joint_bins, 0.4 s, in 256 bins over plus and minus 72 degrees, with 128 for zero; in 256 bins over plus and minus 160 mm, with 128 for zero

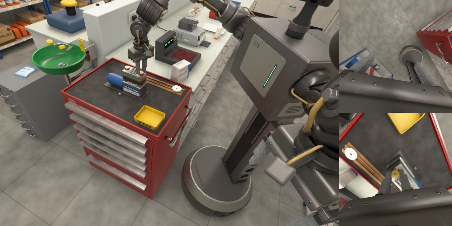R joints 119 20 -128 89 -64 28 -141, 582 -220 1048, 0 0 -100, 89 46 0, 23. L joints -13 141 19 99 -78 48 120, 420 478 1256, 0 0 -100, 0 -100 0, 110. Torso joints 754. Camera 664 564 1576, -22 -66 -72, -97 21 10

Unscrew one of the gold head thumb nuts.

128 128 128 129 128 128 124 79 128 128 128 128 128 128 128 255 128
